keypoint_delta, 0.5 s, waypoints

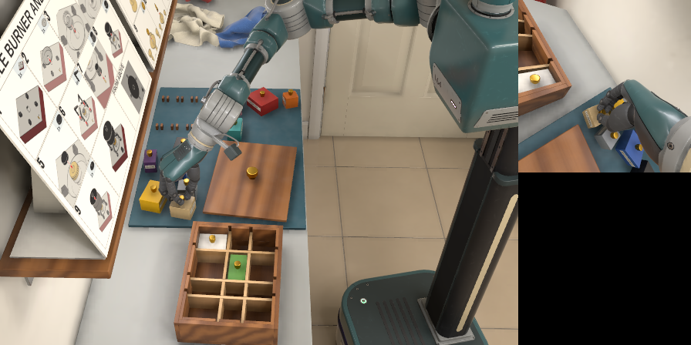R -172 981 930, -2 100 -1, -89 -3 -45, 4, tips 15 37 124, 23 54 125, 6 58 125, -10 40 61, -20 38 56. Base. Camera 1043, 0 70 72, 100 0 0

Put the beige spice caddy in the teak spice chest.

R525440483496501499504501501t501508498i499496498m500494498r500500500l501500500 B500500500
